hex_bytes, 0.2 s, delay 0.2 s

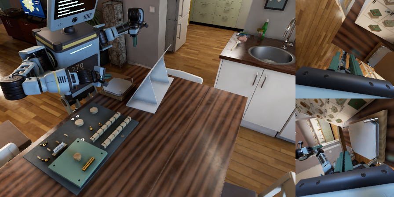R -241 624 999, 42 45 78, -21 89 -40, 3. L -94 563 1337, 1 100 -1, -17 -1 -99, 29. Base. Camera 780, 0 63 78, 100 0 0

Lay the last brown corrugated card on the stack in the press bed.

7F68A988D800800800F42800800800800800800BD2800800800
